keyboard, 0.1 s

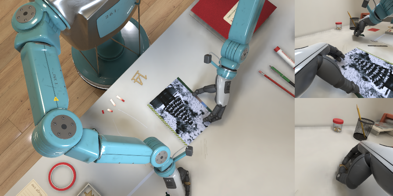R 127 922 -105, 50 86 0, 1 -1 -100, 1, tips 18 34 106, 18 57 108, 6 43 68. L 182 921 158, -59 76 -29, -35 8 93, 85, tips 16 3 125, 21 -97 125, 4 -97 125. Camera 1680, -1 98 20, 100 1 0

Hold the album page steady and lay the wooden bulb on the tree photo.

R> r1 x1
